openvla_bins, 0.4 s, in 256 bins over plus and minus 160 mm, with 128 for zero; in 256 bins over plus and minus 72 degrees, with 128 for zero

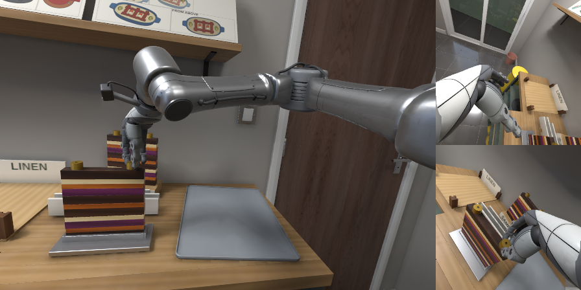R -207 41 508, -10 97 20, -57 -22 79, 14, tips 16 35 134, 25 67 135, 6 63 134, -11 62 131. L -368 -53 156, -18 39 90, 89 -33 32, 104, tips 9 10 133, 25 -112 135, 7 -113 135, -11 -113 131. Base. Camera 386, 9 -97 -21

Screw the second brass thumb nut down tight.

127 128 127 125 168 136 37 128 120 130 129 134 130 127 129 128 128 129 128 127 128 128 128 128 128 255 128 128 128 128 128 128 128 128 128 128 128 128 128 128 128
